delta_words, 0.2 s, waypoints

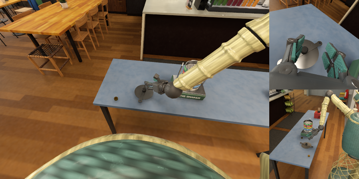R 115 567 527, -35 58 74, 90 0 43, 61. Base. Camera 701, 0 77 64, 100 0 0

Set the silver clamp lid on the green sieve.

R left 23 down 24 away 3 tipnear 1 ccw 6 B500500500
